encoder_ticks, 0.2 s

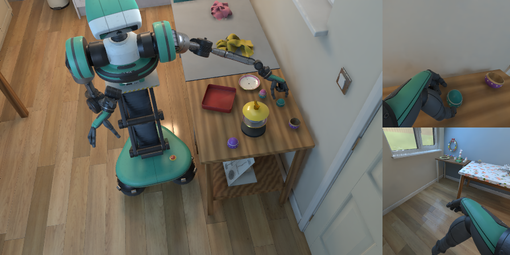R joints 4 0 -33 141 127 114 -90, 384 -160 242, 54 10 -84, 18 -98 0, 96, tips 15 -12 123, 21 106 124, 4 106 125, -13 107 122, -28 104 102. L joints -34 38 56 61 87 -28 15, 176 807 38, 66 -4 -75, -6 -100 0, 36, tips 15 -12 124, 15 -82 126, 6 -43 74, -10 -40 66, -21 -39 59. Torso joints 292. Base. Camera 1334 95 1448, -60 9 -79, 22 97 -6
2094,2044,1668,3652,3490,3348,1020,96,15,-12,123,21,106,124,4,106,125,-13,107,122,-28,104,102,1661,2482,2681,2746,3034,1733,2218,36,15,-12,124,15,-82,126,6,-43,74,-10,-40,66,-21,-39,59,292,0,0,2048

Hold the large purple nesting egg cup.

2094,2045,1668,3653,3490,3348,1020,96,15,-12,123,21,106,124,4,106,125,-13,107,122,-28,104,102,1704,2488,2643,2719,3019,1759,2218,36,15,-12,124,15,-82,126,6,-43,74,-10,-40,65,-21,-39,59,292,0,0,2048
